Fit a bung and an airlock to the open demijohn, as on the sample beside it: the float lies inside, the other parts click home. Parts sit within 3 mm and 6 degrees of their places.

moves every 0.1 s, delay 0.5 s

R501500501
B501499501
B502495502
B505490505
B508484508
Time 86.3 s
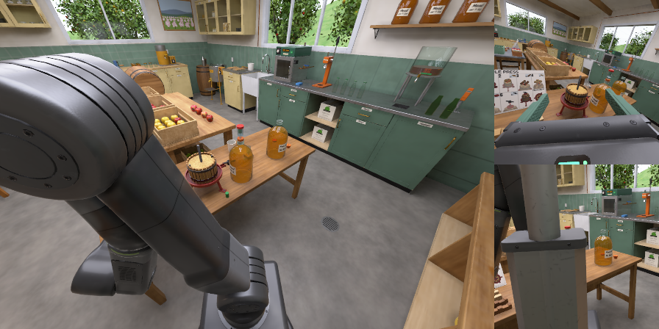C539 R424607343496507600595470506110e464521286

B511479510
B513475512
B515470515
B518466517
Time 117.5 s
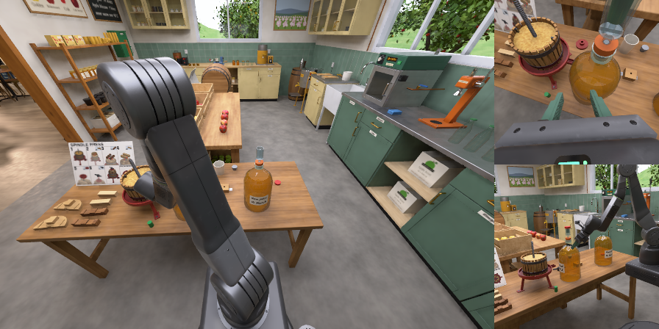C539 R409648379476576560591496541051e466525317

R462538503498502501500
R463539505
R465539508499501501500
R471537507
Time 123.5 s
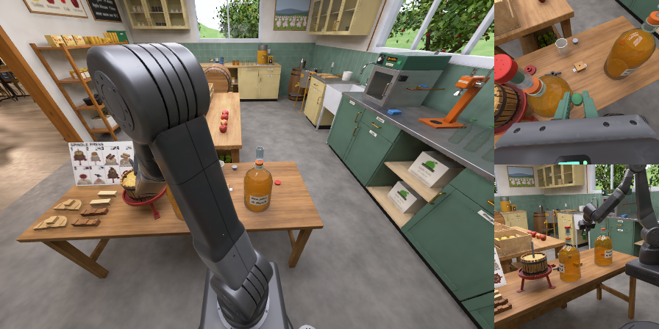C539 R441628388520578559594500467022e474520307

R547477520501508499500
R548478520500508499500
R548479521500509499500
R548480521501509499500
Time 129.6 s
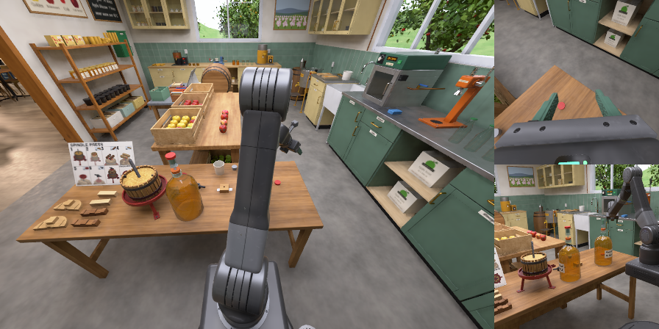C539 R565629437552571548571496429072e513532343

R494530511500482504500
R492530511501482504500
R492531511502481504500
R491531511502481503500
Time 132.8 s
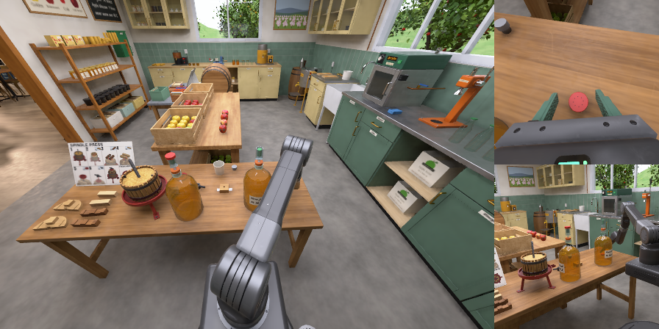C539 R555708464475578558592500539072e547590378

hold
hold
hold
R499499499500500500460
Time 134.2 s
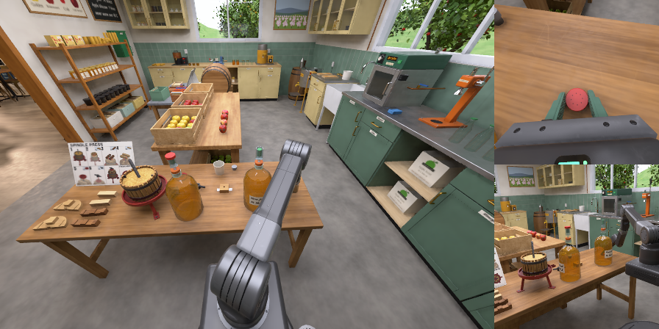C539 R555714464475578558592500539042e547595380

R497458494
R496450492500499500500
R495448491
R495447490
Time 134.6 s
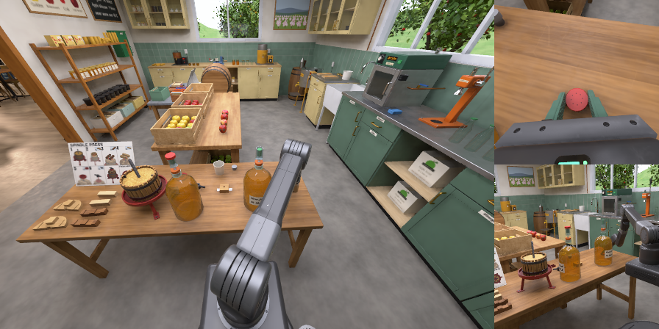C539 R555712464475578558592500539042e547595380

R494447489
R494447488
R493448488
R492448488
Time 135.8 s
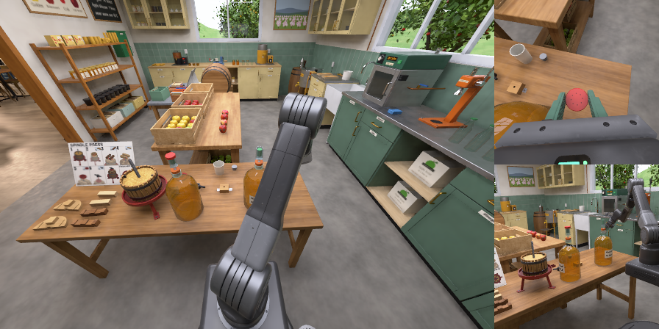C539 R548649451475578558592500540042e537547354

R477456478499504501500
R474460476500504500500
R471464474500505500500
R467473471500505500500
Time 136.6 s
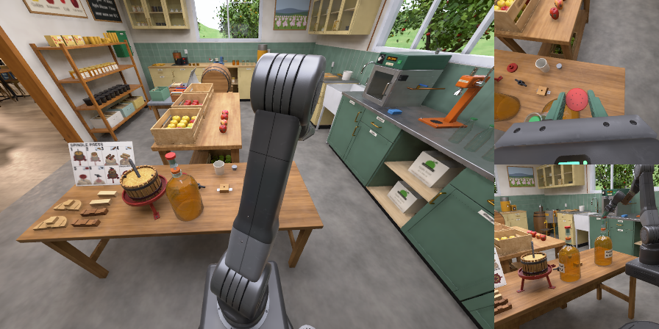C539 R534612436480578560595500532042e518524325

R495505495
hold
R499500499
hold
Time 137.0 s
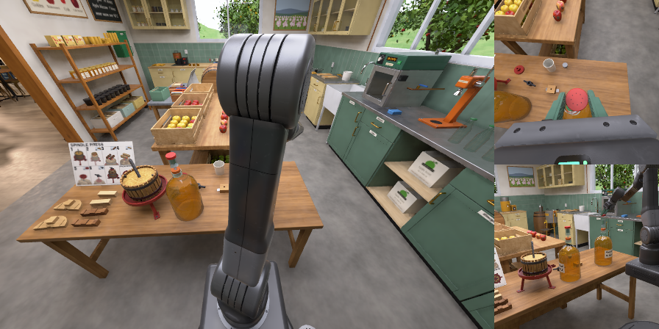C539 R519605423485578561597499524042e508518310

R499503500
R500508500
R500511500500501501500
R500510499
R499510499
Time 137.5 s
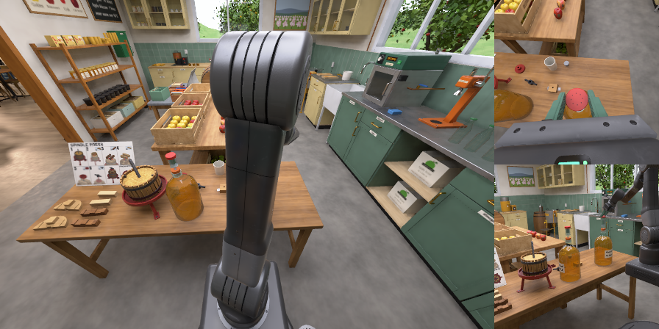C539 R517607421486578561597500523042e507518307

R499509499
R500508500
R500508499
R500509499
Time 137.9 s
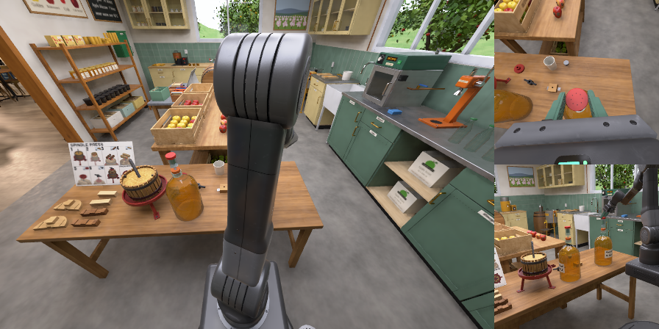C539 R517611421485578561597500523042e507518309

hold
hold
R499503500
R499500500
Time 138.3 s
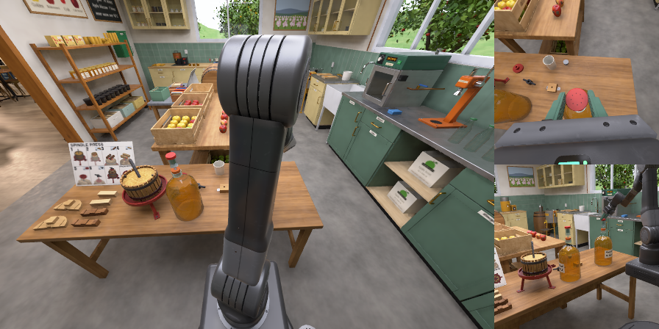C539 R517614421485577562597500523042e508518311

R499499499
hold
hold
hold
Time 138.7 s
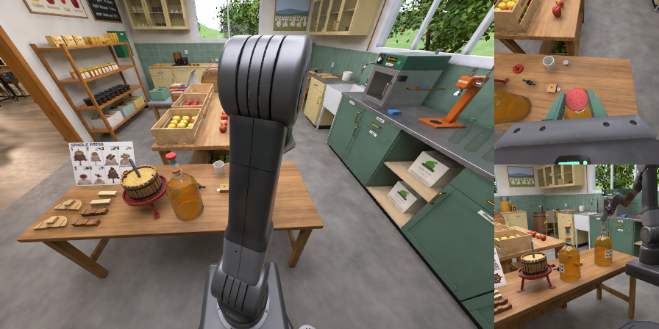C539 R517614421486577562597500523042e508518311

hold
hold
hold
R499500499500500500533
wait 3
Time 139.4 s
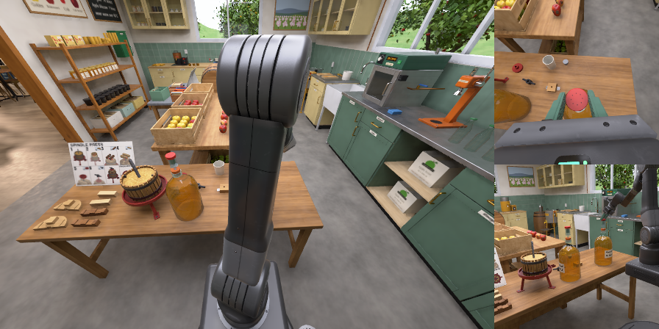C539 R517614421486578561597500523042e508518311

R500499500
hold
hold
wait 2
R500489495
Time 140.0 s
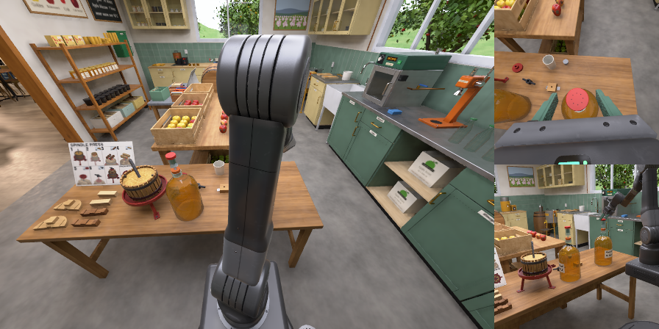C539 R516614421486578561597500523075e508518311

R501478491
R503471486
R504471483
R504473482
R502478484
R501488491
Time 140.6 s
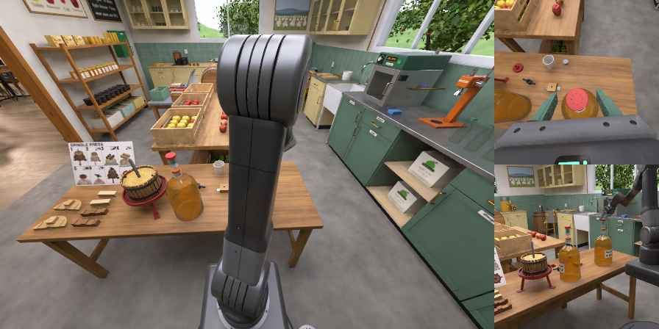C539 R517613421486578561597500523075e507518309

R500496497
hold
hold
hold
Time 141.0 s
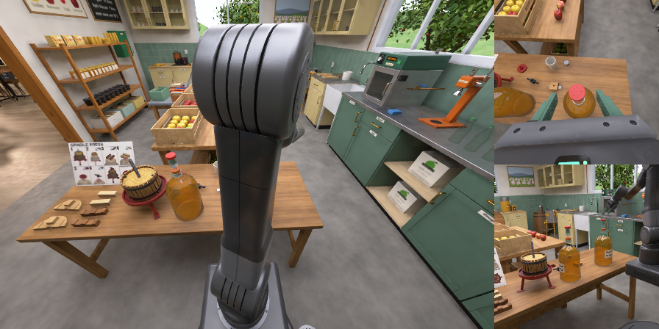C539 R518602415486578561597500522075e504516299

hold
R500500500
hold
R500500500
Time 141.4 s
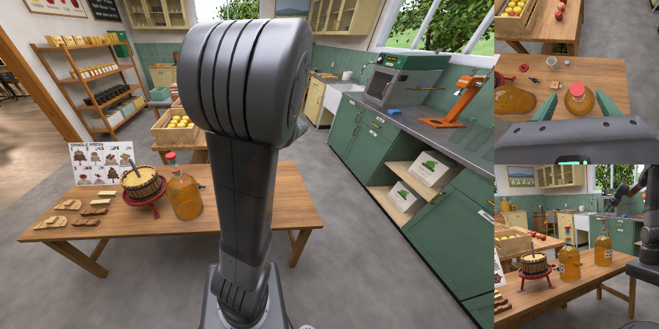C539 R519597412486578561597500522075e502516295

hold
hold
hold
hold
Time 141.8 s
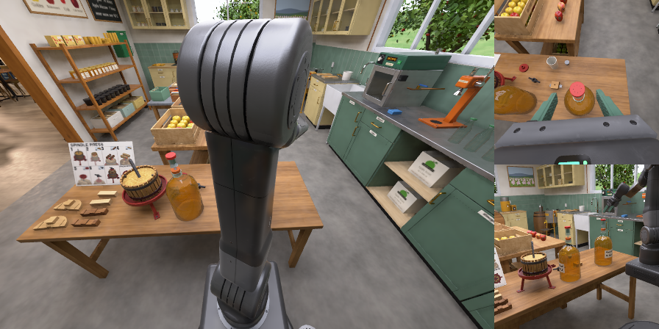C539 R519597412486578561597500523075e502516296

hold
hold
hold
hold
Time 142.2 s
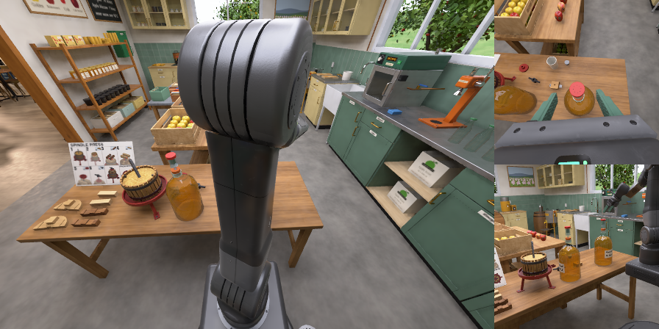C539 R519597412486578561597500523075e502516296

done
